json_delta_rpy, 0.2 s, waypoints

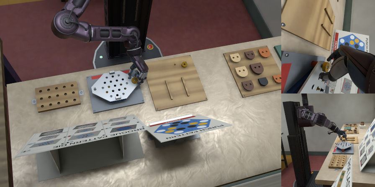R 458 -134 865, 41 -47 -78, 70 71 -6, 25, tips 13 13 105, 12 65 105, 5 36 62, -8 34 55, -19 34 49. Base. Camera 964 -362 1908, -38 20 -90, 29 95 9

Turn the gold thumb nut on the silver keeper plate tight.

{"arm": {"position": {"x": 0.7, "y": -0.6, "z": 0.6}, "rotation": {"roll": 6.4, "pitch": 3.0, "yaw": -5.8}, "grip": 0.32, "thumb": {"thumb_x": 0.1, "thumb_y": -0.3, "thumb_z": -0.1}, "index": {"index_x": 0.0, "index_y": 0.5, "index_z": 0.6}, "middle": {"middle_x": 0.0, "middle_y": 0.0, "middle_z": 0.1}, "ring": {"ring_x": 0.0, "ring_y": 0.0, "ring_z": -0.5}, "little": {"little_x": 0.2, "little_y": -0.1, "little_z": 0.5}}, "base": {"forward": 0.1, "left": 0.1, "turn_left": 0.0}}
